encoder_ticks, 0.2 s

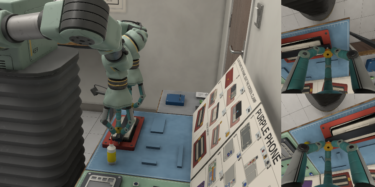R joints 106 22 -127 121 -111 66 -145, 396 -99 72, 0 0 -100, 75 67 0, 20, tips 0 -18 146, 16 9 146, -15 9 146. L joints 70 30 -80 120 -147 122 155, 398 97 72, 0 0 -100, -32 95 0, 20, tips 0 17 146, 16 -9 146, -16 -9 146. Torso joints 416. Base. Camera 610 -965 583, -15 91 -40, 99 17 2
3252,2298,605,3421,788,2798,399,20,0,-18,146,16,9,146,-15,9,146,2843,2386,1134,3414,372,3431,3807,20,0,17,146,16,-9,146,-16,-9,146,416,0,0,2048

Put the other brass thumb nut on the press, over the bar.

3252,2298,605,3421,788,2798,399,5,0,-11,143,7,3,142,-7,4,142,2841,2379,1136,3413,370,3436,3822,5,0,9,142,6,-3,141,-7,-5,142,416,0,0,2048
